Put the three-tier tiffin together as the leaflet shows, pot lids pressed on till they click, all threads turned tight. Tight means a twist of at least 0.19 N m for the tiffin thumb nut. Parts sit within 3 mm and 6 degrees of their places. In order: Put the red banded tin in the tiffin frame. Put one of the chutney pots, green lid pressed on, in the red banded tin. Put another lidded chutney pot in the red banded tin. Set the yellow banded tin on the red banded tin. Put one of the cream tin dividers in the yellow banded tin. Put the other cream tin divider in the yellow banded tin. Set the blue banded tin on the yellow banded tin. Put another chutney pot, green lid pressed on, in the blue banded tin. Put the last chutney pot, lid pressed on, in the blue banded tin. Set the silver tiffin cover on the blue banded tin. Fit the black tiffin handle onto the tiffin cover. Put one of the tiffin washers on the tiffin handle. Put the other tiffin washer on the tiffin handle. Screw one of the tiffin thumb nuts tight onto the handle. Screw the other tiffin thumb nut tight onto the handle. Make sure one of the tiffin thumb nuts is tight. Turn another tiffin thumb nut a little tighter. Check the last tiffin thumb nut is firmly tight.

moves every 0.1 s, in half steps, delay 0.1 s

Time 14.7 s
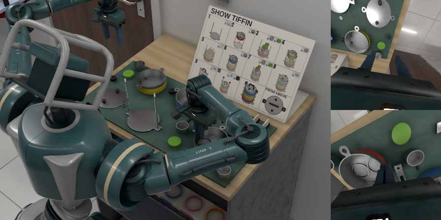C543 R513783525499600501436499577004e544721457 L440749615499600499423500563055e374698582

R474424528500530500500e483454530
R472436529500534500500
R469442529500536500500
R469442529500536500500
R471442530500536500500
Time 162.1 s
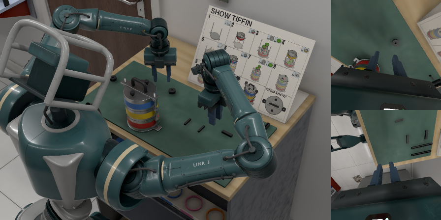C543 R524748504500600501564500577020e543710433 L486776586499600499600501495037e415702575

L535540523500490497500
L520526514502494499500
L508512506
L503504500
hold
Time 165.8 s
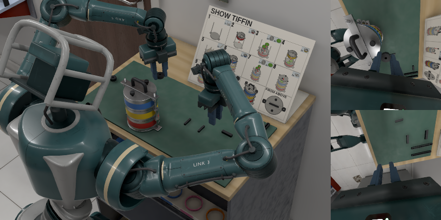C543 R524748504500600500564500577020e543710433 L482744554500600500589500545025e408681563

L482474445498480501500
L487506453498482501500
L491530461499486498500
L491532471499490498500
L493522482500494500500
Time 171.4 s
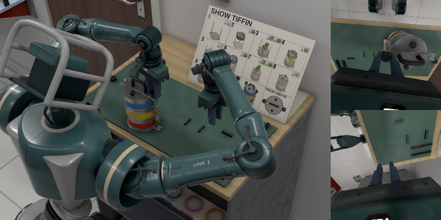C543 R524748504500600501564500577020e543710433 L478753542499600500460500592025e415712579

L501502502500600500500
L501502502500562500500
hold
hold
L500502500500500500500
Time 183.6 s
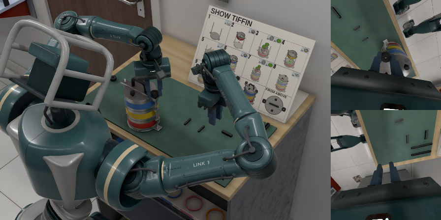C543 R524748504500600501564500577020e543710433 L479754542499600499401499516025e414708578

L500500500500604500500
L500500500500604500500
L500500500500602500500
L500500500500602500500
L500500500500604500500
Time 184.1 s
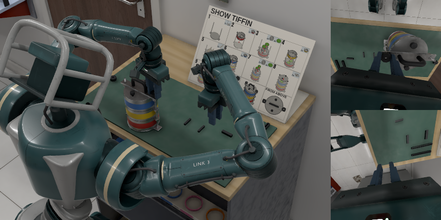C543 R524748504500600501564500577020e543710433 L478754542499600499458500591025e415713579

L500500500500596500500e503508500
L500500500500560500500
hold
hold
hold
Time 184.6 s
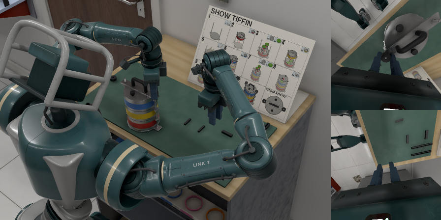C543 R524748504500600501564500577020e543710433 L478754542499600499503501600025e416715579

L500500500502494499510
L500500500502482499507
L500500500500446500500
L500498500500410500500
L500498500500394500500
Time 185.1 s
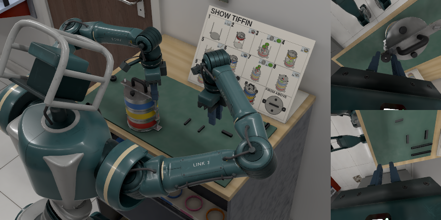C543 R524748504500600501564500577020e543710433 L478754542499600500474500597032e415713579

L500500500500392500500
L500500500500390500500
L500500500500390500500e493476495
L500500500500390500500
L500500500499392498500
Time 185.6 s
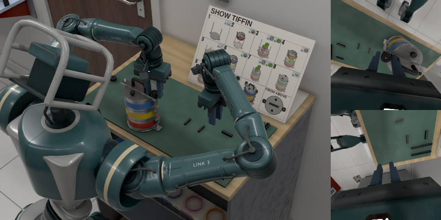C543 R524748504500600501564500577020e543710433 L478754542499600500404499527032e414708578

L500500500499392498500
L500500500500390500500e494474492
L502500499500390500500
L502500499500390500500
L500500500500392500500
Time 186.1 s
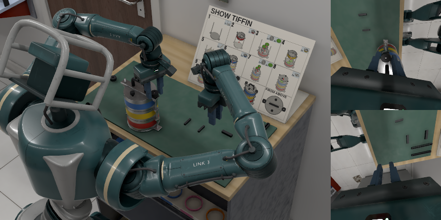C543 R524748504500600501564500577020e543710433 L479754542499600499428499431032e412702576

L500500500500392500500e491472489
L500498500499392498500
L500498500500390500500
L500500500500390500500
L500500500500392500500
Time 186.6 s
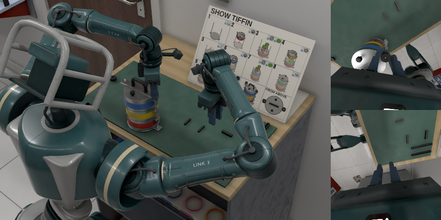C543 R524748504500600500564500577020e543710433 L479754542499600499523499403032e410695573

L500500500500392500500e493468482
L500500500500390500500
L500500500500390500500
L500500500500392500500
L498500501500392500500
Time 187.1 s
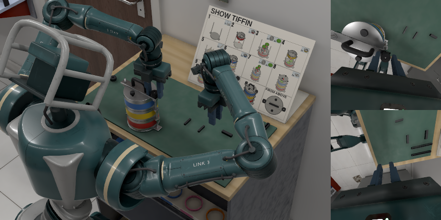C543 R524748504500600501564500577020e543710433 L479754542500600499595500470032e409687568

L498500501500392500500e495464470
L500500500500390500500
L500500500500398500482
L500500500500434500500
L500500500500480500500
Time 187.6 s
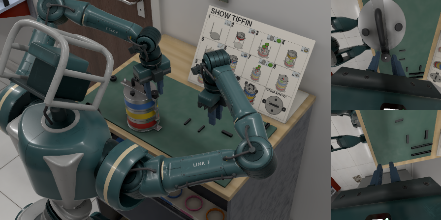C543 R524748504500600501564500577020e543710433 L479754542500600500579500562027e408679560

L500500500500536500500
L500500500500582500500
L500500500500600500500
L500500500500604500500
L502500499500604500500
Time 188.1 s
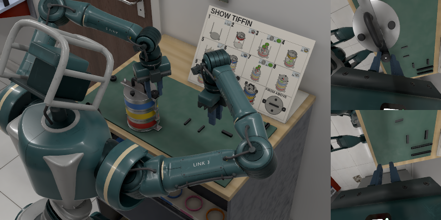C543 R524748504500600501564500577020e543710433 L479754542500600499600500502026e409685566

L502500499500604500500
L502500499500604500500
L502500499500602500500e506524516
L502500499500602500500
L502500499500604500500
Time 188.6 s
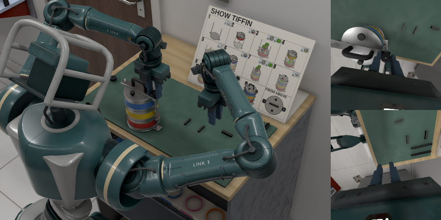C543 R524748504500600501564500577020e543710433 L479754542500600499565499424026e410693572

L502500499500604500500
L502500499500604500500
L502500499500604500500
L502500499500602500500e505518506
L502500499500602500500
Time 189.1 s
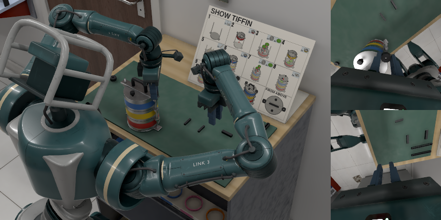C543 R524748504500600500564500577020e543710433 L479754542499600499472498404026e412700575

L502500499500604500500
L502500499500604500500
L500500500502604499500
L500500500502604499500
L500500500500604500500
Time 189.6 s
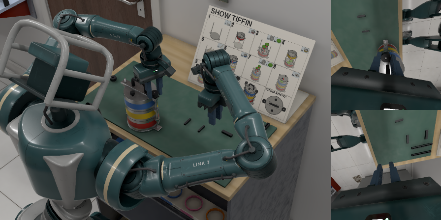C543 R524748504500600501564500577020e543710433 L479754542499600499402499479026e413707578

L500500500500604500500e505514503
L500500500500604500500
L500500500500602500500
L500500500500602500500
L500500500500604500500
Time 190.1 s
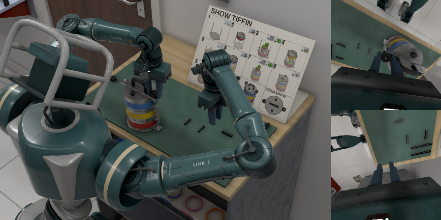C543 R524748504500600501564500577020e543710433 L478754542499600500422499562026e415712579

L500500500500604500500
L500500500500604500500
L500500500500596500500e501508502
L500500500500560500500
hold
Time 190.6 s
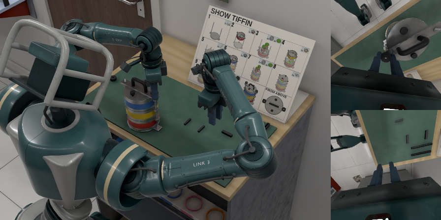C543 R524748504500600501564500577020e543710433 L478754542499600500504500600026e416715579

L500500500500504500500
hold
hold
L500500500500494500510
L500500500500482500506
